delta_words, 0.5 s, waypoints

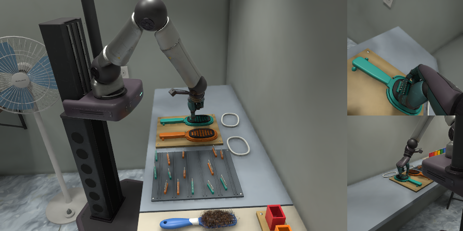R 56 612 1062, 0 100 0, 0 0 100, 19, tips 15 23 124, 15 71 125, 7 44 66, -10 41 58, -22 41 53. Base. Camera 647, -3 49 87, 100 6 0

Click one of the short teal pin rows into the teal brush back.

R up 17 near 3 tipaway 0 open 6t500493500i500506500m500499499l500501499 B500500500
